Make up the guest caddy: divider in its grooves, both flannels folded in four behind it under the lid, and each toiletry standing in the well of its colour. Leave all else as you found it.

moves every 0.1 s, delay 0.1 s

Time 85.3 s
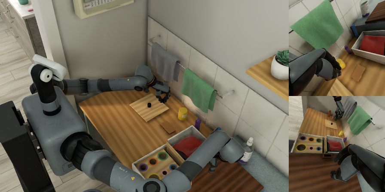C545 R570778417490598483498517599030t517523624i526570625m506570625r485570621e507719351 L525794530502600497401501485000t517461624i524448625m506449624r487460566e415773537

Lt502485494i499509497m500507496
L500500500t501492497i500505498m500503498r500500497
L494504510t501498499i500500499m500497500r500500499
L487510523499500500500t500512501i501486502m500484502r500500502
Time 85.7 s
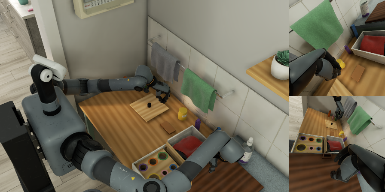C545 R570778417489598483498517599030t517523624i526570625m506570625r485570621e507719351 L525794530502600497401501486000t517459623i524449625m506451623r487460563e415773537

L482518532497500499500t500523501i502478501m500473503r500500504
L479524539497500499500t500524500i502482500m500480500
L479531538t500515500i501486499m500487499
L481535535499500500500
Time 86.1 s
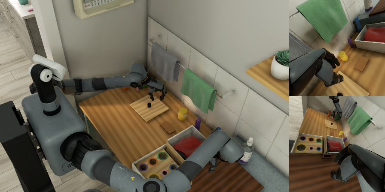C545 R570778417490598483498517599030t517523624i526570625m506570625r485570621e507719351 L517803544503600493401502485036t517480623i526428625m506427625r487460566e405775540

L482538533498500500500
L483539531
L486533525
L491523517
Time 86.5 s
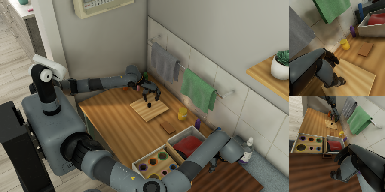C545 R570778417489598483498517599030t517523624i526570625m506570625r485570621e507719351 L509819558503600491401501485045t517484624i526422625m506423624r487460567e397777540

L495512509
L498505504
L499502501500500500500
hold
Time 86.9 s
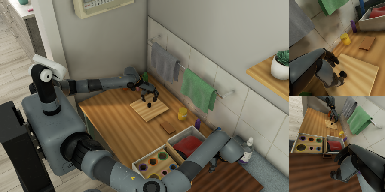C545 R570778417490598483498517599030t517523624i526570625m506570625r485570621e507719351 L507824562503600491401502485045t517484624i526422625m506423624r487460567e396778540

hold
hold
L501511498
L502522497
L501525498
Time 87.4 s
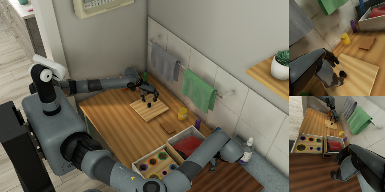C545 R570778417490598483498517599030t517523624i526570625m506570625r485570621e507719351 L507826561503600491401502485045t517484624i526422625m506423624r487460567e396778539

L500520500
L499513500
hold
hold
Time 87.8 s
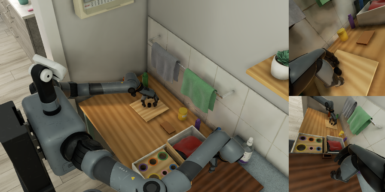C545 R570778417490598483498517599030t517523624i526570625m506570625r485570621e507719351 L507835561503600491401502485045t517484624i526422625m506423624r487460567e397780537

Lt500496500i500504500m500503500
Lt500494500i499506500m500505500
Lt500494500i499506500
Lt500495500i499507500m500505500
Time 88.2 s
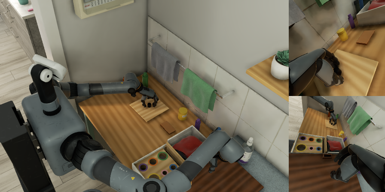C545 R570778417489598483498517599030t517523624i526570625m506570625r485570621e507719351 L507835561503600491401502485036t517480624i526427625m506427624r487460567e397780537

Lt500496500i499507500m500505500
Lt500496500i499507500m500505500
Lt500496500i499507499m500505500
Lt500495500i499507499m500505500
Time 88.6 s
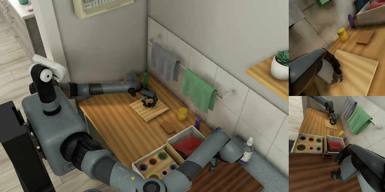C545 R570778417490598483498517599030t517523624i526570625m506570625r485570621e507719351 L507835561503600491401502485024t517475624i525435625m506432624r487460567e397780537

Lt500495500i499506500m500505500
Lt500498500i500499500m500505500
Lt500500499i500499500m500502500
L500500500t501492498i500505499m500502499r500500499
Lt501486497i499508498m500504498r500500497
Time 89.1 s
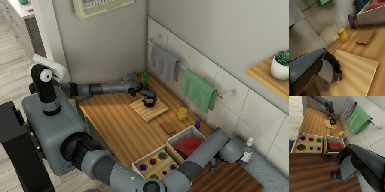C545 R570778417489598483498517599030t517523624i526570625m506570625r485570621e507719351 L507835561503600491401502485018t517473624i525438625m506437625r487460567e397780537

Lt501488497
L500499500t501487497m500505498r500500497
L500492500r500500497
L500485500r500500497
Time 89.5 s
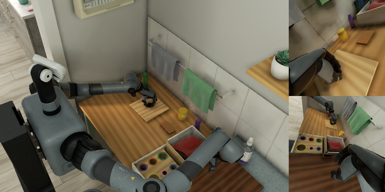C545 R570778417490598483498517599030t517523624i526570625m506570625r485570621e507719351 L507835561503600491401502485016t517471624i525440625m506437625r487460564e397780537

L500487500t502486496i499507497m500506497r500500497
L500492499t502485496i499508497r500500497
Lt502483495i499509497m500507497
Lr500499498
